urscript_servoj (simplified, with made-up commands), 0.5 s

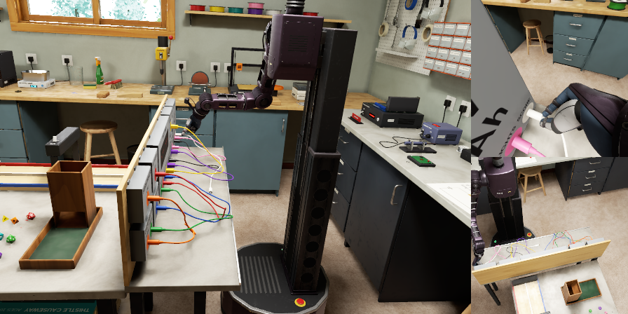R joints 0 22 -10 95 -1 -69 121, 462 -267 80, 54 34 -77, 2 -92 -40, 0, tips 12 31 105, 16 44 106, 5 37 54, -8 35 49, -18 34 44. Torso joints 830. Base. Camera 353 1319 611, -9 -92 -38, -100 7 6
servoj([0.0014, 0.3785, -0.1674, 1.6518, -0.0209, -1.1970, 2.1077])
rq_move(255)
set_thumb([0.012, 0.031, 0.105])
set_index([0.016, 0.044, 0.106])
set_middle([0.005, 0.037, 0.054])
set_ring([-0.008, 0.035, 0.049])
set_little([-0.018, 0.034, 0.044])
set_torso([0.830])
set_base([0.000, 0.000, 0.0000])

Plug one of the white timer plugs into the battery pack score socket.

servoj([-0.0212, 0.3847, -0.1599, 1.6750, -0.0185, -1.1903, 2.1072])
rq_move(220)
set_thumb([0.012, 0.022, 0.104])
set_index([0.012, 0.057, 0.105])
set_middle([0.005, 0.036, 0.061])
set_ring([-0.008, 0.035, 0.053])
set_little([-0.018, 0.033, 0.048])
set_base([0.000, 0.000, 0.0007])
